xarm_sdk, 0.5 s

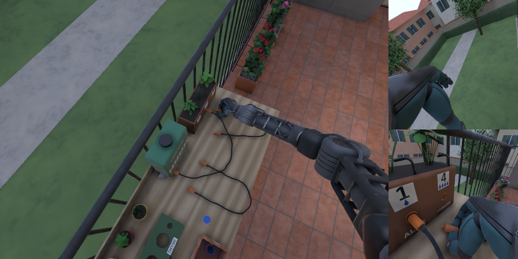R 634 -296 -1, 20 45 -87, 91 -41 0, 2, tips 18 34 106, 19 57 108, 6 44 73, -10 40 65. L 536 342 717, 0 0 -100, -100 0 0, 96, tips 15 12 123, 21 -106 124, 4 -106 125, -13 -107 122. Base. Head -19 66. Camera 216 -19 851, 39 -13 -91, -32 -95 0
right.set_servo_cartesian([633.7, -296.0, -1.0, 179.9, -29.5, 66.1])
right.set_gripper_position(17)
right.move_thumb(17.8, 33.6, 105.8)
right.move_index(18.7, 57.1, 107.5)
right.move_middle(6.2, 43.8, 72.9)
right.move_ring(-10.2, 40.2, 64.5)
left.set_servo_cartesian([536.5, 341.9, 716.9, -179.9, 0.0, -89.9])
left.set_gripper_position(850)
left.move_thumb(15.0, 12.0, 123.1)
left.move_index(21.1, -105.6, 124.2)
left.move_middle(4.0, -106.2, 125.3)
left.move_ring(-12.6, -106.9, 121.6)
base.move(0.0, 0.0, 0.0)
head.move(-18.9, 65.9)

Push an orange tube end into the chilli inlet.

right.set_servo_cartesian([628.4, -289.9, 31.0, 181.1, -29.4, 64.0])
right.set_gripper_position(0)
right.move_thumb(19.8, 52.2, 95.3)
right.move_index(22.4, 38.2, 95.1)
right.move_middle(6.5, 43.9, 67.0)
right.move_ring(-10.2, 41.3, 58.6)
left.set_servo_cartesian([536.5, 341.7, 717.0, -179.9, 0.0, -90.0])
head.move(-18.8, 65.8)
